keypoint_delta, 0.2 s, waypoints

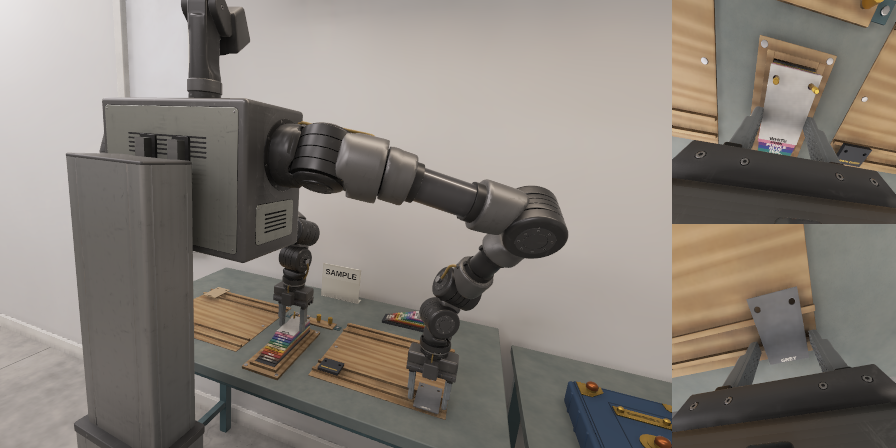R 259 564 742, 0 100 0, 93 0 -38, 68. L -96 524 983, 0 100 0, 93 0 -37, 57. Base. Camera 1437, 1 21 98, 100 -7 0

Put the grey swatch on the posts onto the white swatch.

R500500500520501492481501508 L500500500511500496490500503 B500500500
